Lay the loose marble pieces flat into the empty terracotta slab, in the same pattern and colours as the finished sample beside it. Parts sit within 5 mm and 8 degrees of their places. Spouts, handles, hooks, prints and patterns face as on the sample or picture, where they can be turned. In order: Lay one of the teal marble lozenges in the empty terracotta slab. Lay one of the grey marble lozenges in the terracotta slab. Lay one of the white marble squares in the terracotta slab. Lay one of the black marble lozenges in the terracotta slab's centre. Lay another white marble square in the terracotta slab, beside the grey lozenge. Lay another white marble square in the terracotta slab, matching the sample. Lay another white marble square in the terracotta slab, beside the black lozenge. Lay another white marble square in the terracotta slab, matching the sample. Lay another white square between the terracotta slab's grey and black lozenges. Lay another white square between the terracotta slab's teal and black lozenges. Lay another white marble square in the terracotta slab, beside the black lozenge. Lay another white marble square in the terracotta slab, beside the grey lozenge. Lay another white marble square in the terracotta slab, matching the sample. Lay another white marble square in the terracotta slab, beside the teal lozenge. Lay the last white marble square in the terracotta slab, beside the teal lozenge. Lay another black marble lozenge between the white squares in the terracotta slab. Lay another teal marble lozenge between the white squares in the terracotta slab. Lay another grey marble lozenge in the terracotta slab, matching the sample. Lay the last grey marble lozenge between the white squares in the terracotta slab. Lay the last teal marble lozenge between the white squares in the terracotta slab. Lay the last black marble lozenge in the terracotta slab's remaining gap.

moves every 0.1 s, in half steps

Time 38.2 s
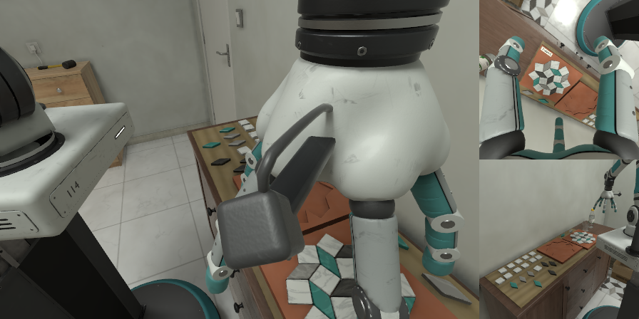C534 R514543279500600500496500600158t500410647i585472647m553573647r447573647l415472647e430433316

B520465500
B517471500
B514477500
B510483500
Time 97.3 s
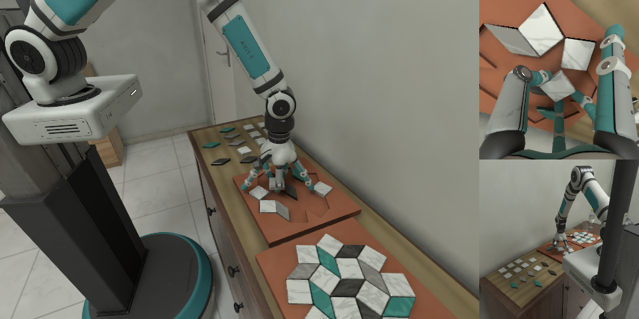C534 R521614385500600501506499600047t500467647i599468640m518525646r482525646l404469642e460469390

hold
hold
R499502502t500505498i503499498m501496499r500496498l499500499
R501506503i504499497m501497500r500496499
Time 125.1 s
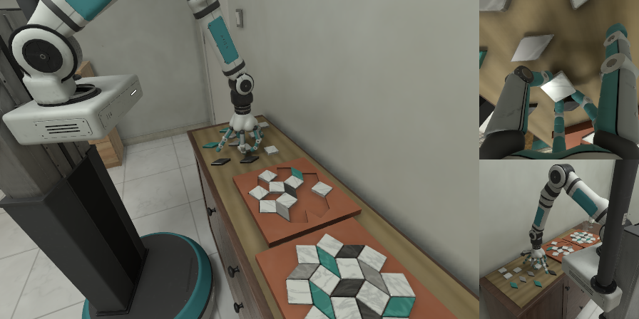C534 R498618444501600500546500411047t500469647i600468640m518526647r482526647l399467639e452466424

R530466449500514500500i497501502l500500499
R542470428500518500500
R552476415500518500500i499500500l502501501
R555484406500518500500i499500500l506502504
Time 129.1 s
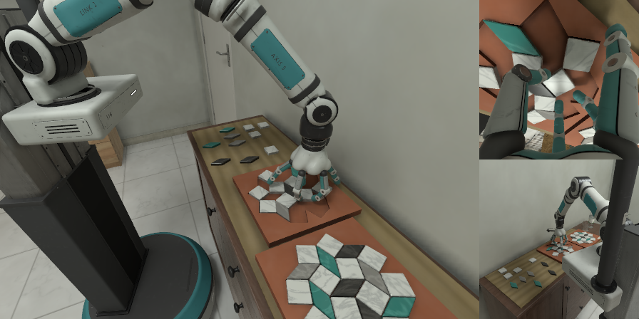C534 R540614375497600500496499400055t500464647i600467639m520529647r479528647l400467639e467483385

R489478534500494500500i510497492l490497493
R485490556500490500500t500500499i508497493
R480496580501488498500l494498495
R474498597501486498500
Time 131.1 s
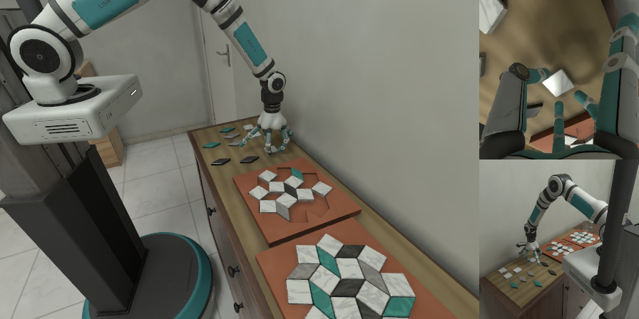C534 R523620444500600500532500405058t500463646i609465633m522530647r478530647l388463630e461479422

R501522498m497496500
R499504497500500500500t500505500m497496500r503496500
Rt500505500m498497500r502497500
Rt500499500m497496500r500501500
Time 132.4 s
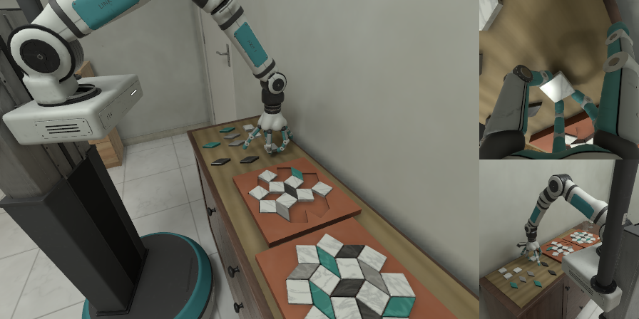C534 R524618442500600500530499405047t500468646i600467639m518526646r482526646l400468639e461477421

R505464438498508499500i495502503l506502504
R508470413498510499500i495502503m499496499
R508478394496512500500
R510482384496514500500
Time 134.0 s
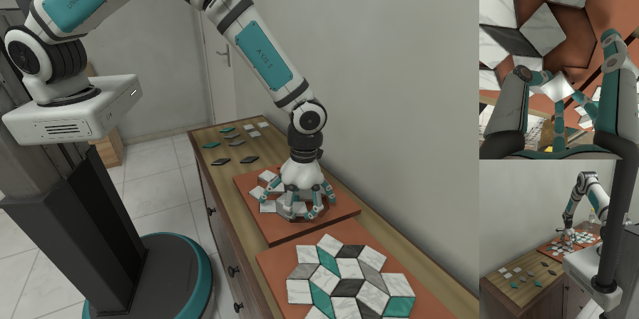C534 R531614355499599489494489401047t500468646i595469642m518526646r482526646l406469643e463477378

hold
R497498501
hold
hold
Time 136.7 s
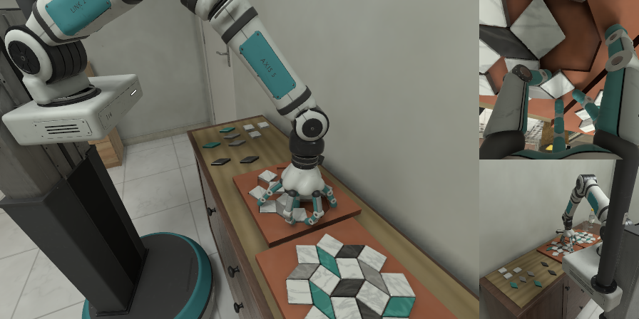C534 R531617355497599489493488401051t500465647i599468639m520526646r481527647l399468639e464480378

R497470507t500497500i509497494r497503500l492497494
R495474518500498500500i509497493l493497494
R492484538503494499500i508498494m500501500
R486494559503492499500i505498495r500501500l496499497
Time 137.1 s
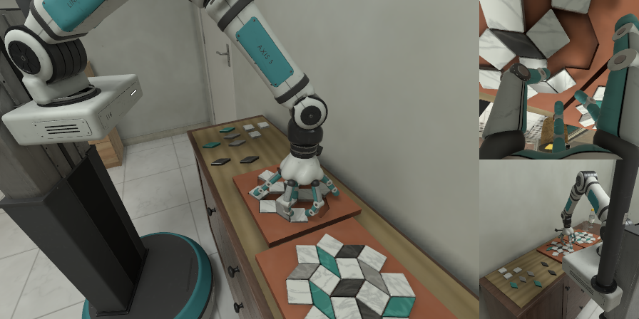C534 R530612360498599489495489401058t500462647i609464632m522530646r478530647l393465634e462475380

R483498579502490501500i503499497
R480498597502490501500i501500499l496499496
R480498608503488499500i504499496l497499497
R478498614504488500500i504499496
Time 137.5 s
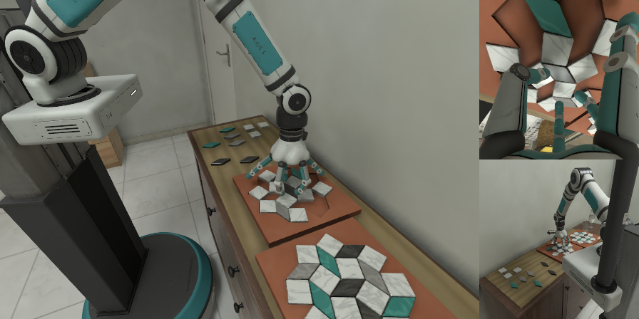C534 R527611377499600490502490401058t500462647i609464632m522530646r478530647l389464631e461471391

R475498615504490500500
R475498615504490500500i503499498
R475498615504488501500
R478498614504488500500
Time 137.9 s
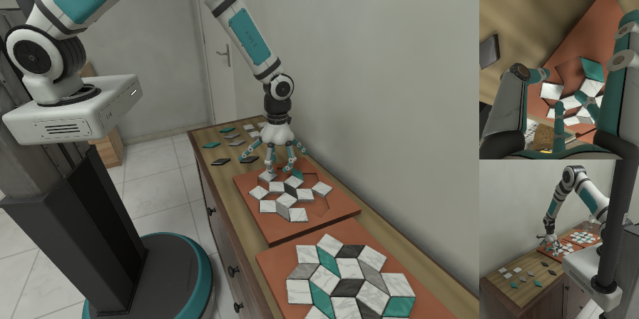C534 R522612407500600493512493401058t500462647i611464630m522530646r478530647l388464630e459469404

R478498614504488500500
R478498614504488501500
R478498614504488501500
R476498613504490500500
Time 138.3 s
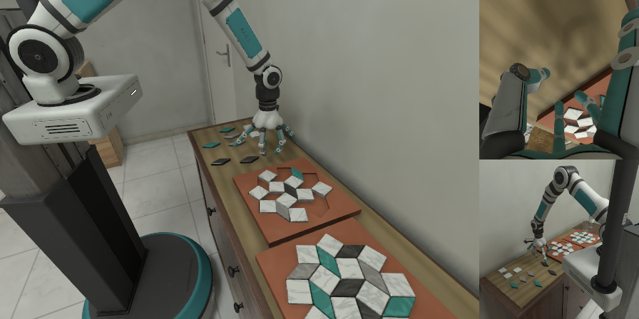C534 R518612433500600495521495402058t500462647i613463629m522530646r478530647l388464630e457469418

R476502613504490500500
R479506612504488500500
R478508609504488501500
R478508607504490501500
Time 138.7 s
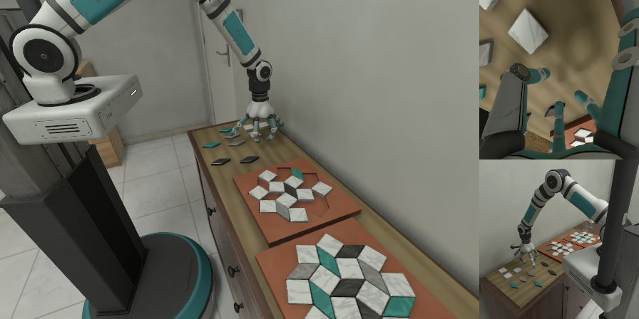C534 R514613455501600497529497404058t500462647i613463629m522530646r478530647l388464630e454472430

R481512594504490500500
R484514575504490500500
R489518551504492500500
R492518531504494501500
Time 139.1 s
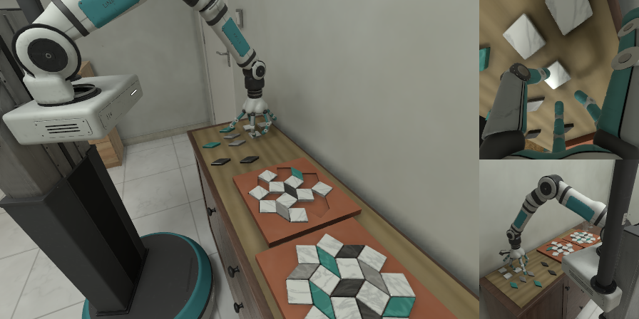C534 R510616475500600499536499407058t500462647i613463629m522530646r478530647l388464630e452478439

R495510513
hold
hold
hold
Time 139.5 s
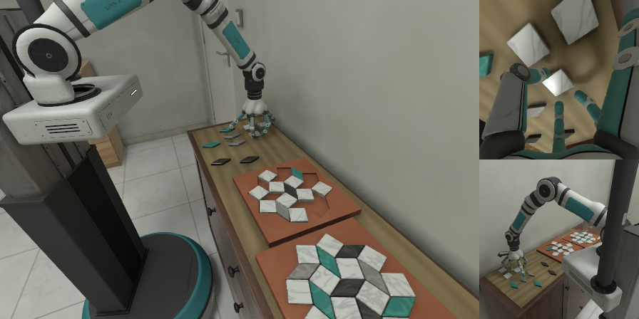C534 R509618478500600500537500407058t500462647i613463629m522530646r478530647l388464630e453480440

hold
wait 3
R499516497501500498500t500505500m498497500r502497500
R499530497t500506500m497496500r503496500
R497522497t500506500r503496500
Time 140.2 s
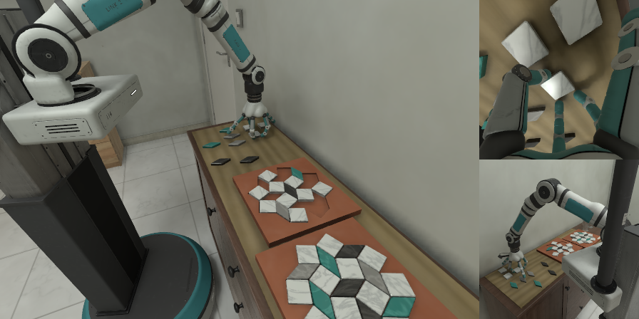C534 R509621478500600500537500407055t500465647i613463629m521529646r479529647l388464630e454482441

Rt500501499m497496500r503496500
R499502497m501500500r503496500
Rt500504498i499500501m499498499r501498499
Rt500509498i496501504m498497499r502497499l505502504
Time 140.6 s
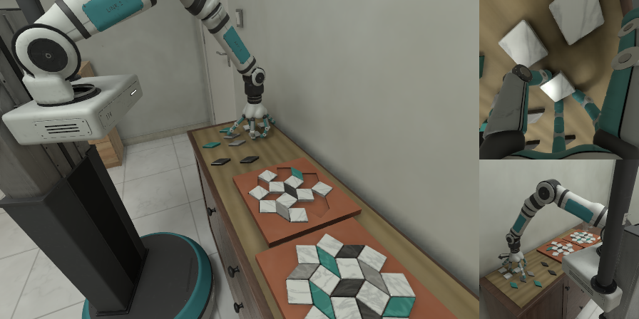C534 R510622478500600500537500407049t500467646i613463629m519526646r481526647l388464630e454483441

Rt500508498i494502505l506502505
Ri494502505r503496498l506502505
Ri494502505m498496498l506502505
R499494497i494502505l506502505
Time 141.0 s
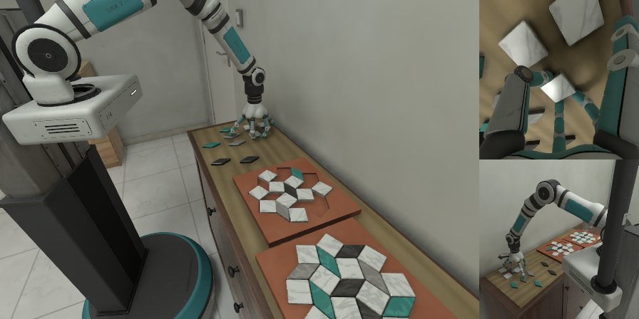C534 R510622478500600500537500407048t500469646i606465635m519527646r481527646l395466635e454483441

R499486497i494502504l506502504
R501472492i494502504r502496499l506502504
R503462482500498500500i495502503l506502504
R508462462498496499500i494502503l506502503
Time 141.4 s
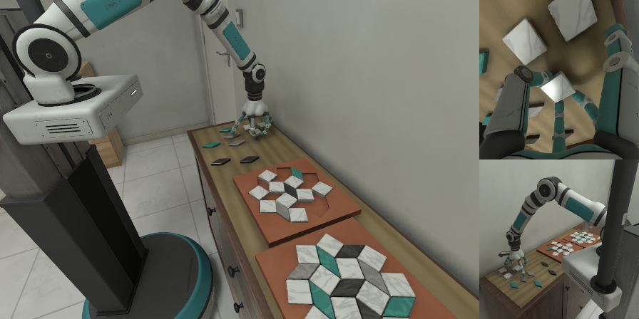C534 R510618476500600500538500407048t500469646i599468640m519526646r482527646l402468640e453479439

R516466442498494499500
R524470419498492499500
R528476404498492499500
R530482394496490499500
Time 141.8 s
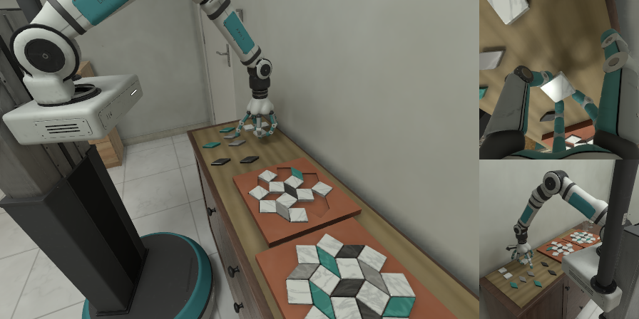C534 R514612463501600499542499409048t500469646i594469642m519526646r482527646l406470642e454472430

R531486390496490499500
R534492389498490499500
R534494389496490499500
R534496389496490499500i499500501m499496499r501495498l500500501
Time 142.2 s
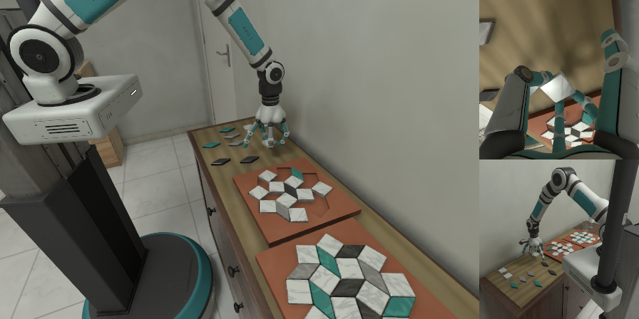C534 R523610435502600497550496414048t500469646i594469642m519526646r482527646l406470642e458470418

R534498389497492497500
R533498386497492497500
R532498388496490499500
R532498388496490499500
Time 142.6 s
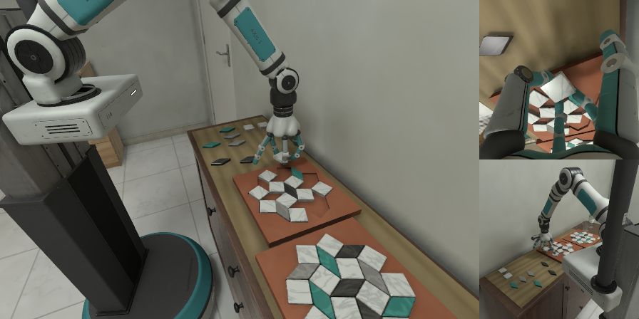C534 R530610413503600495555494417048t500469647i593469643m519526646r481526646l406470643e461471405

R534498389497490497500
R534498389497492497500
R532500388498492499500
R533500391498490499500
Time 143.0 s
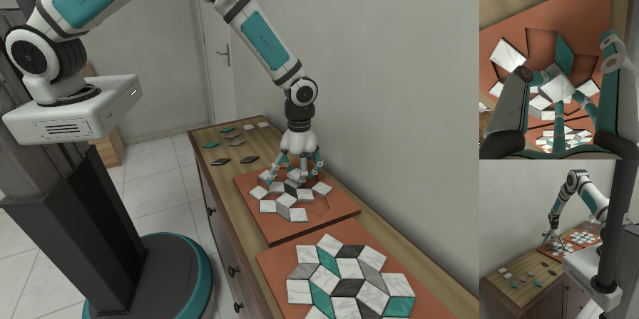C534 R538610385505600494562492422048t500469647i593469643m519526646r481526646l406470643e464475392

R531504396497490497500
R526506409497492497500
R520508424497492497500
R514510446497494497500
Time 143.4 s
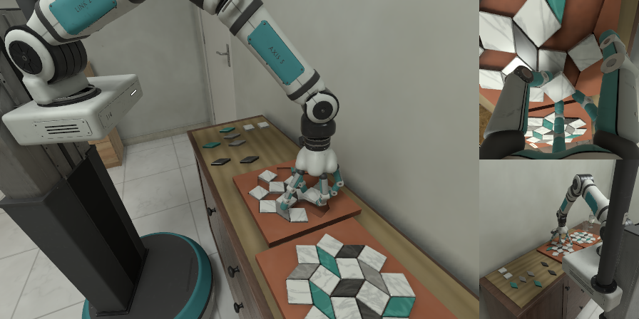C534 R544612365507599493567490427048t500469647i593469643m519526646r481526646l406470643e465481382

R508512467498496499500m500495499r501496499l499500499
R503508486
R500500496
R498496499499500497500l501500500
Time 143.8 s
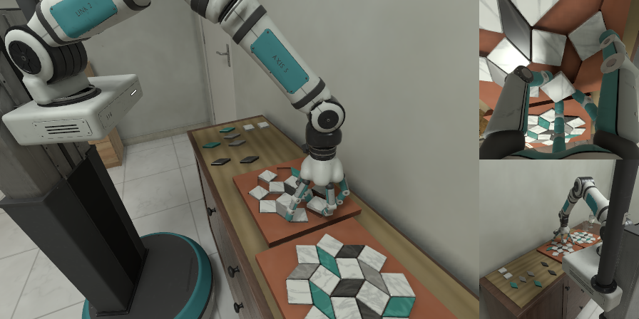C534 R546614360507599492568489428048t500469647i593469643m519526646r481526646l406470643e466484380

hold
hold
hold
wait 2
R499498502
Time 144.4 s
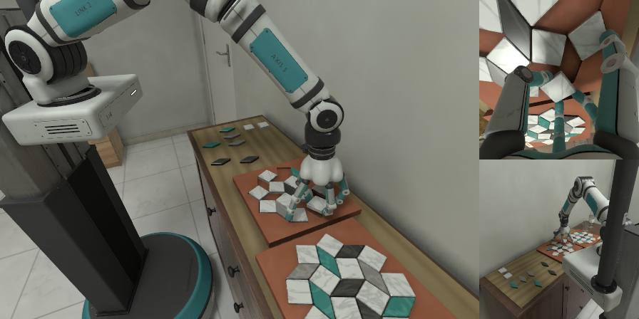C534 R546614360508599492568488428048t500469647i593469643m519526646r481526646l407470643e466483380

hold
R497498501
hold
hold
R496500499503500499500t500505498i501500500m499496499l499500500
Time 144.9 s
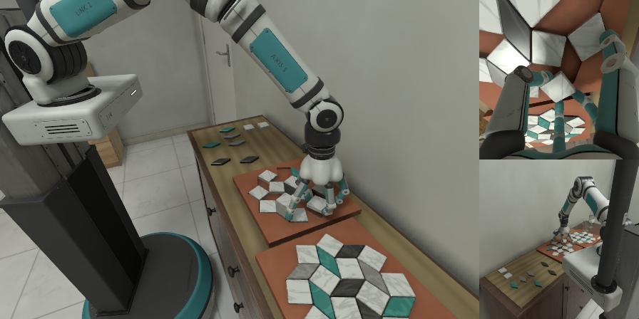C534 R546614360508599492568488428048t500469647i593469643m519526646r481526646l407470643e466483380

R496504499503502499500i502500499r500496499l498499499
R496510499i503499498m500497499l497499499
R497514501t500504498i503499498r500497499l497499498
R497510501t500504499i504499498l497499498
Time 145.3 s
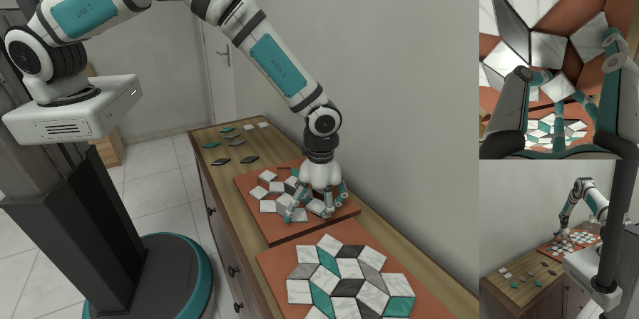C534 R546617360509599493568489427048t500468646i596469641m519526646r481526646l404469642e467485380

R498506499i503499498l497499498
R498502499i503499498l497499498
Rm500498500
Rr499497500l498499499
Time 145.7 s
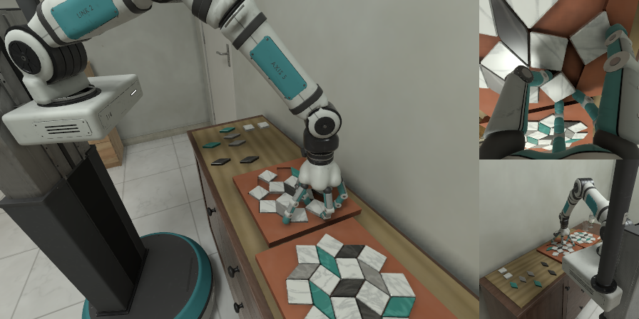C534 R546617360509599493568489427048t500468647i600468639m519526646r481526646l401468639e467485380

hold
Rt500503499r500498500
R498500499t500501500m500499500r500499500l501500500
Rt500499500m501500500r500500499
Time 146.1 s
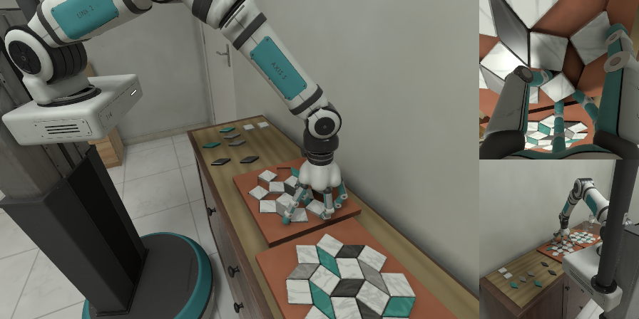C534 R546618360509599493568489427049t500467647i600468639m519526647r481526647l400467639e467486380

Rm501501500
R498496499t500499500r499501500
R498486499m501501500r499502500
R497474501t500497500m502503500r498503500
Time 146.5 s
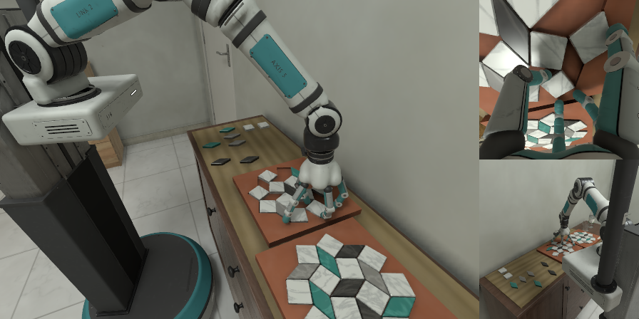C534 R546616360509599493568489427052t500466647i600468639m520527647r480528646l401467639e467485380

R497470507500498500500t500496500i505498497r498503500l495499497
R495474518500494500500i509497494l492498495
R491484540502488501500i509497493l491497494
R487494561502484501500t500500499i506498495l492497494
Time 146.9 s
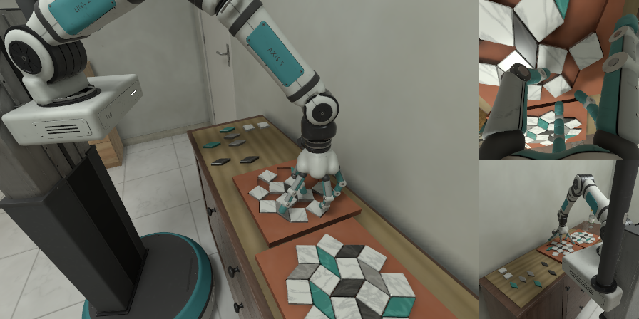C534 R545612367509599494572490432058t500462647i609465633m522530647r478530646l392465633e465480382

R483496583502478501500l495498495
R479498601501476503500i504499496l497499497
R479498612501474503500l497499497
R477498617501474503500l497499498
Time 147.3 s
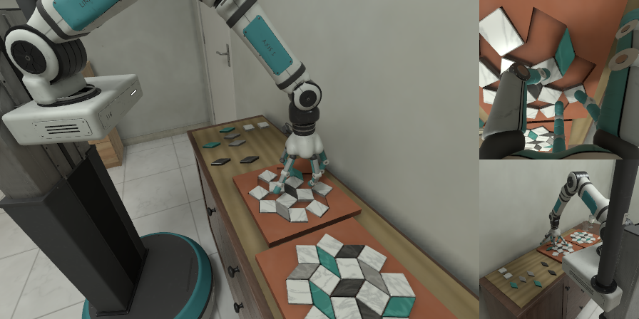C534 R541612390508600496584491447058t500463646i612464630m522530647r478530646l390464632e464476392

R476498619501474503500l496499496
R476498619501474503500l498500498
R476498619503474503500
R477498617503474503500
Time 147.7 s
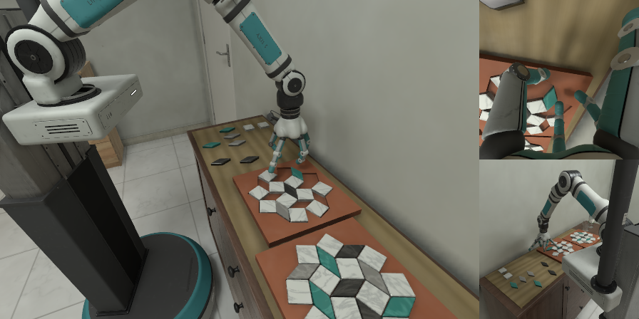C534 R536611417507600498593493465058t500463646i613463629m522530647r478530646l387464629e463474406

R477498617501474503500
R477498617501474503500
R477498617501474503500
R477498617501474503500
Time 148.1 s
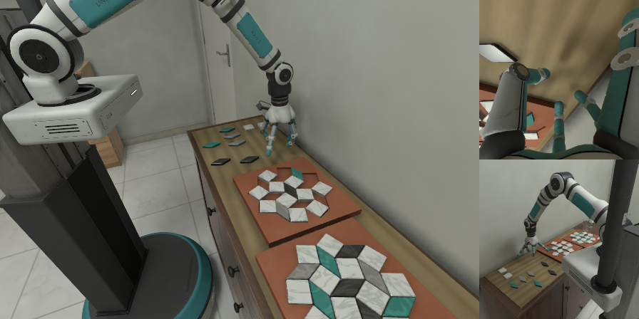C534 R531612444505600499599495484058t500463646i613463629m522530647r478530646l387464629e460476420

R478496618501474503500
R477498617501474503500
R477502617501474503500
R477504617501474503500
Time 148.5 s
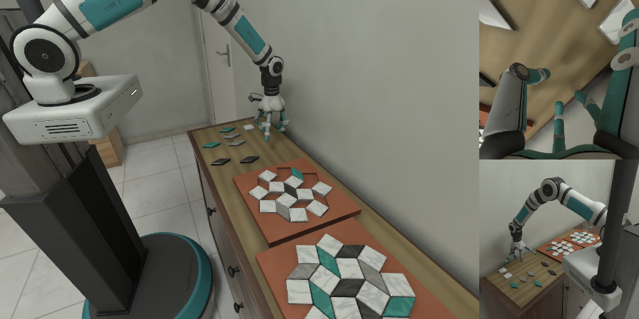C534 R526612471503600500600497504058t500463646i613463629m522530647r478530646l387464629e458481433

R478508614501474503500
R479510610501474503500
R481512595501474503500
R483514579501476503500
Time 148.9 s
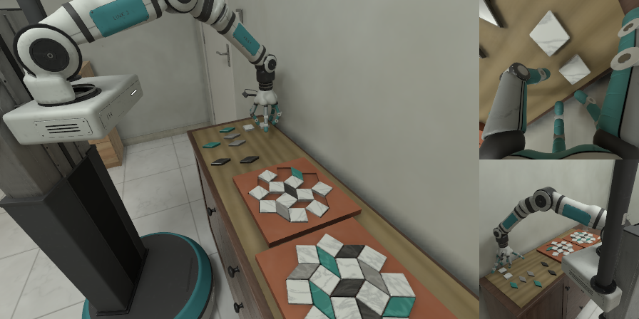C534 R522615495500600500597500524058t500463646i613463629m522530647r478530646l387464629e455491445

R488516555502482501500
R492516533502488501500
R495510513500494500500
hold
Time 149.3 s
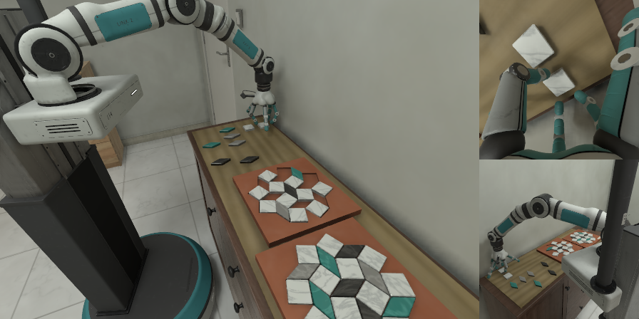C534 R521618502500600500595500532058t500463646i613463629m522530647r478530646l387464629e454498449

R498498499
hold
R499500497t500501500m499499500r500499500
R501516498t500504500m497496500r502497500
R501528498
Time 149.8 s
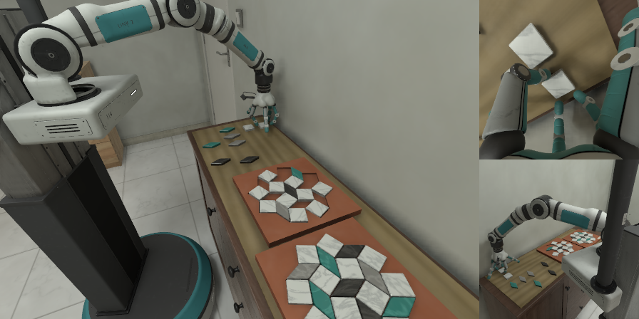C534 R521620502500600500595500532055t500464646i613463629m521529647r479529646l387464629e454500449

R501520498t500504500m497496500r502497500
Rt500504500m497496500r502497500
R497500497t500499500m500501500r502497500
R497502497t500501500m499500500r500501500
Rt500504498i498501502m497497498r501498499l502500502
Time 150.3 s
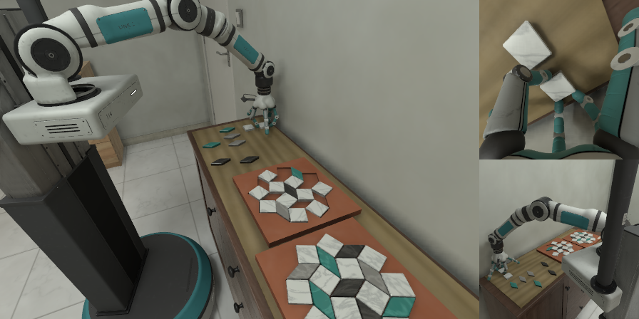C534 R522622502500600500595500532049t500466647i613463629m519526646r481526646l387464629e455502450

Rt500507498i494502505m496496499r502497499l506502505
Rt500506498
R497500497i494502505m497496499l506502505
R497494497i494502505m498496499r502497499l506502505
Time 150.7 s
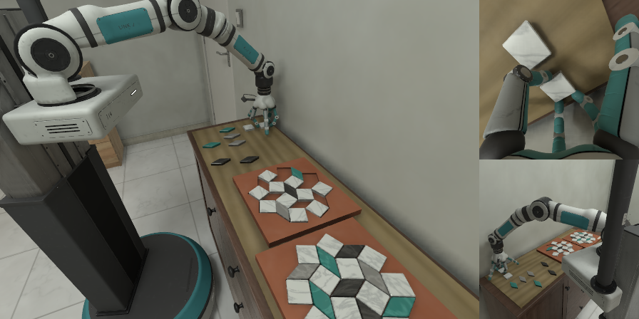C534 R522622502500600500595500532047t500468646i607465634m518525646r481526646l393466634e455503450

R498484495500498500500i494502505l506502505
R498472489500496500500i494502504l506502504
R499462480500494500500i494502504l505501503
R502462460501486498500i493502504l504501502
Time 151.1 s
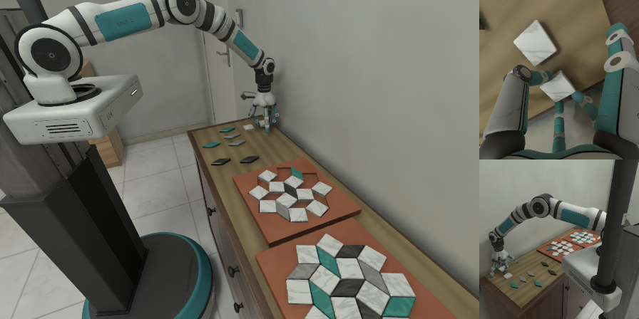C534 R522618500500600500594500535047t500468646i600468639m518525647r481526646l401468640e454497448

R504464439501476498500i494502504m498495498l505501503
R506470417503470499500
R508476400503466497500l504501502
R509482388501464496500
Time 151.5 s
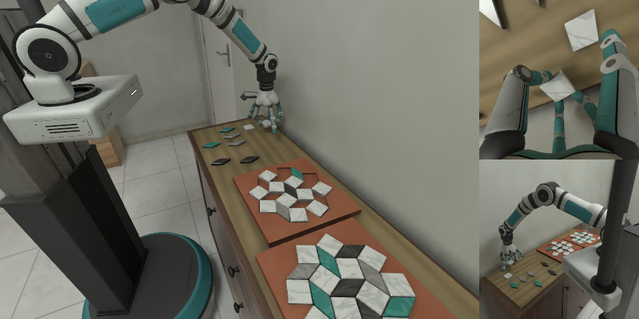C534 R523612483502600502584497554047t500468646i594470643m518525646r482526646l405469642e455484439

R508486383501464498500
R508492383501462498500
R509496381501462496500
R509496381503464499500
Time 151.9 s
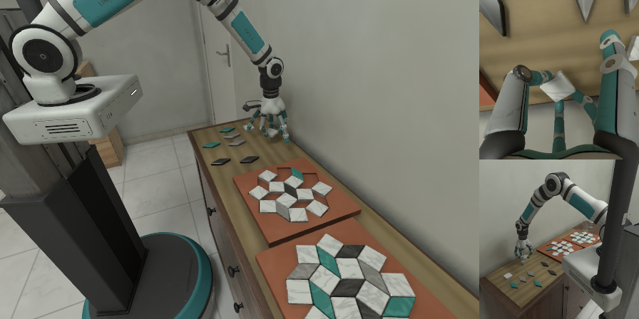C534 R525610457504600504565494576047t500468646i594470643m518525646r482526646l407469643e457475426

R509496381503464499500
R508498383503464497500m499495499r500496499
R508500383503462499500
R509502386501462498500
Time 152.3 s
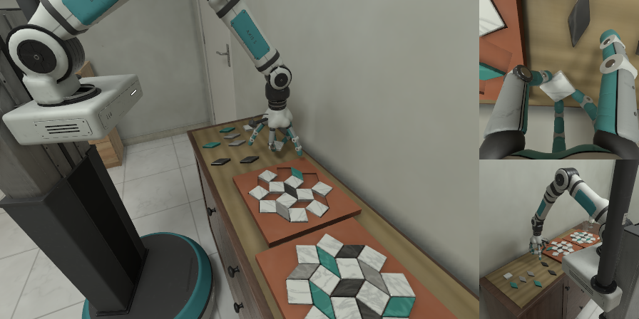C534 R528610431503600508541492591047t500468646i594470643m518525647r481526646l407469643e460471412

R510504390503464499500
R507506402503466499500
R505508419503468499500
R502512443503474499500
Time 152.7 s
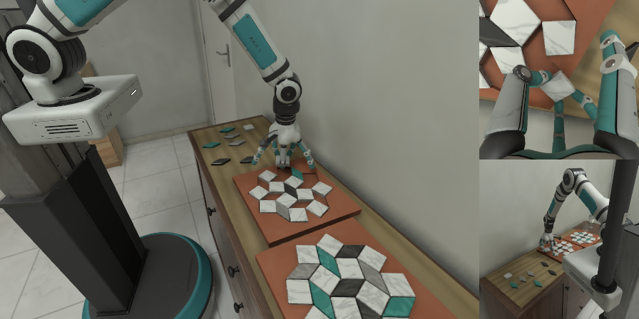C534 R529612409501599511516489598047t500468646i594470643m518525647r481526646l407469643e462472399

R501512464501480498500
R500506483
hold
R500498500500500500500
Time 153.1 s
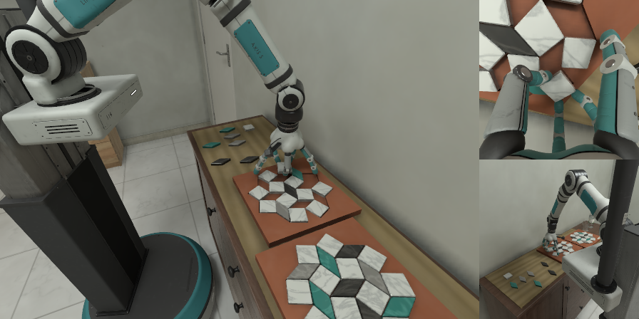C534 R530614405501599512507488599047t500468646i594470643m518525647r481526646l407469643e463474397

hold
hold
R498500499t500504499i501500499m500495498r501498499l499500499
R500504500500502500500i502499499m500496498r500498499l498499499
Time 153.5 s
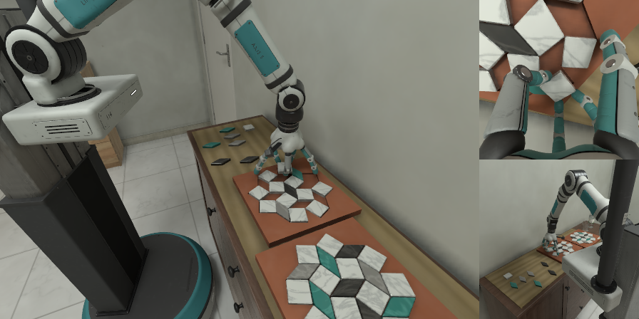C534 R530614405501599512507488599047t500467647i594470643m519524646r481526646l407469643e463474397

R500510500t500503499i503499498l496499498
R498514499i503499498m500497499l496499498
R498510499i503499498l497499498
R499506497i503499498r499499500l497499498
